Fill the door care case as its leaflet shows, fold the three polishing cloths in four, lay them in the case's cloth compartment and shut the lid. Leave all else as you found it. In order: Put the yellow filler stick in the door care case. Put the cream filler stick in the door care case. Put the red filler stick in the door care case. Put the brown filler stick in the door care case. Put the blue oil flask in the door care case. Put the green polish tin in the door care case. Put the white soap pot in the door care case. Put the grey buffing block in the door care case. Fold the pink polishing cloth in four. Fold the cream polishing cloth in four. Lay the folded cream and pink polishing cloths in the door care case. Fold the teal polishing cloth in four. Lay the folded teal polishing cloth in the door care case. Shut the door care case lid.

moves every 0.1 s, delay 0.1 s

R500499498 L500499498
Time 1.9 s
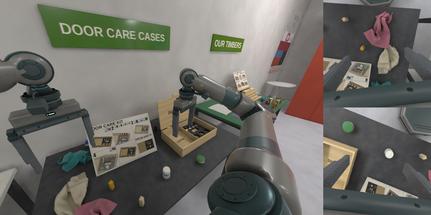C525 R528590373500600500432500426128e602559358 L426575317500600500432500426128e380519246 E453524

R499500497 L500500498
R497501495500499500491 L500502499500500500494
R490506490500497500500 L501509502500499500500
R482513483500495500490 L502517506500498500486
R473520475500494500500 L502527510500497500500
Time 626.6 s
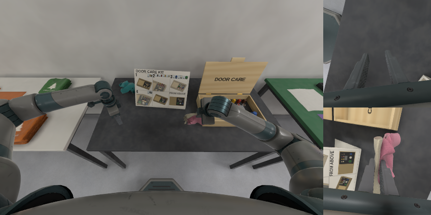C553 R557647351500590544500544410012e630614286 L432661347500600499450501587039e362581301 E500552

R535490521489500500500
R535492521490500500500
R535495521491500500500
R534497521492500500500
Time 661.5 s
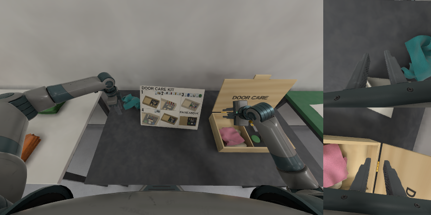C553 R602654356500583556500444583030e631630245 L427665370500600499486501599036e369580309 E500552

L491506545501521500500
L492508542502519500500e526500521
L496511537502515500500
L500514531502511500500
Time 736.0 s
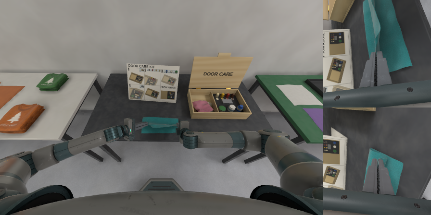C553 R530682352492569572499572431002e617620293 L473682353559557558493575434003e366621268 E500552

R500513491508500500500 L500512491508499501500
R500510492506500500500 L500509493506499501500
R500506495504500500500 L500506495504499501500
R500503497 L500502498503499500500
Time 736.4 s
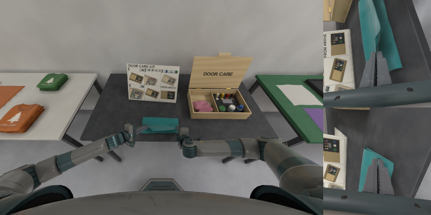C552 R530687349492562578499578438002e617625288 L473686350557552564493580441003e369628259 E500552

hold
hold
L500499499
hold
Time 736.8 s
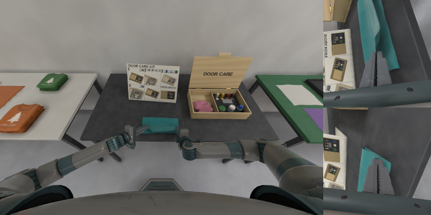C552 R529688348492560579499579439002e616626287 L473687350557550565493582443003e370629256 E500552

hold
R501498500500500500510 L501498500500500500505
R501497501 L501497500500500500512
R501496502 L501495502
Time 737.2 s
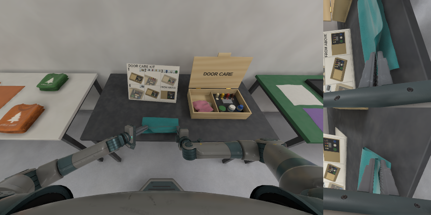C552 R530688348492561579499579439012e616626287 L473687350557550565493582443015e370629256 E500552

R500496502501500500508 L501495502500500500510
R500495502 L500494503
R500495501500500500504 L500494502500500500506
R500493499 L499493500
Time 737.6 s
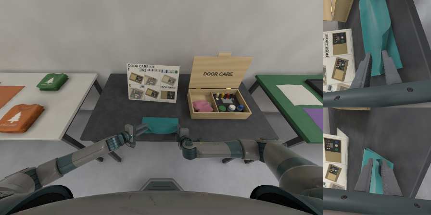C552 R530687349492560580499580440024e616625288 L473685351557550565493582443031e370629257 E500552

R501492496 L497492497
R502490491 L494490493
R502489486 L491489489
R502487483e505498498 L489488486
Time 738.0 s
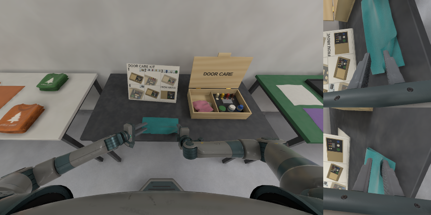C553 R530684348492560579499579439024e617625288 L472683350557550565493582443031e368627257 E500552

R502486482e505498498 L487489485
R502486482e504498497 L488488485e488492485
R502487482500500500503e504499496 L488488485e489492484
R502488484 L490490487
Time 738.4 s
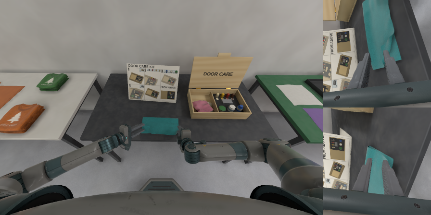C552 R530680342492561579499579439025e619624287 L468679345557550565493582443031e364624253 E500552

R502490487 L492491489
R501493492 L495495493
L498497496
hold
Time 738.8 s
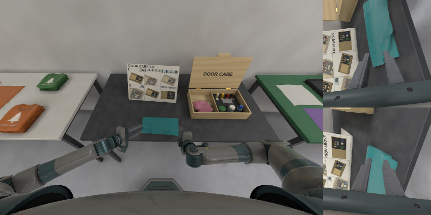C552 R531677338492561579499579439027e620624285 L465677342557550565493582443031e361622249 E500552

hold
R499499499499501501500
R498499500498502503503 L500499499
R495499502494505506500 L499498499
R492499504491507509503 L498498498
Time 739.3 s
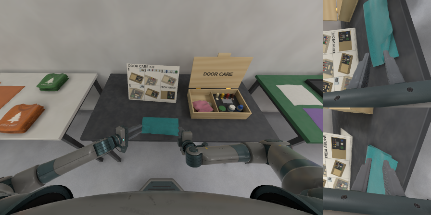C552 R531677338492561579498579438030e620624285 L465677342557550565493582443031e361622249 E500552

R489499505488509512500 L497498497
R488499505487510513504 L496497496
R488499505486511513500 L494496495
R489499505486511513503 L493495495
